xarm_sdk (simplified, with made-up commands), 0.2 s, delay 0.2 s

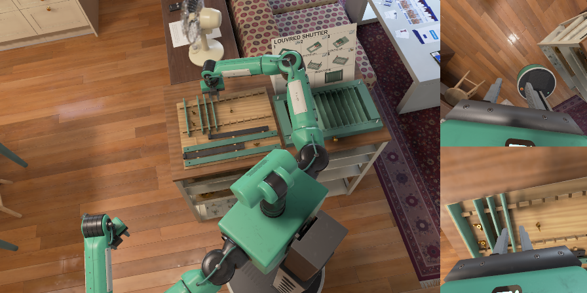R 683 -344 106, 0 2 -100, -62 -78 -2, 24. L 425 421 269, 0 0 -100, -1 -100 0, 52. Base. Camera -121 289 1504, 38 -28 -88, -73 -67 -10
right.set_servo_cartesian([683.3, -344.1, 105.5, -178.9, 0.7, -38.3])
right.set_gripper_position(185)
left.set_servo_cartesian([424.8, 420.5, 268.8, 179.9, 0.1, -0.6])
left.set_gripper_position(402)
base.move(0.0, 0.0, 0.0)

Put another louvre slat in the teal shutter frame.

right.set_servo_cartesian([695.4, -334.2, 88.5, -179.6, 0.4, -38.3])
left.set_servo_cartesian([423.9, 420.4, 268.9, 179.9, 0.1, -0.6])
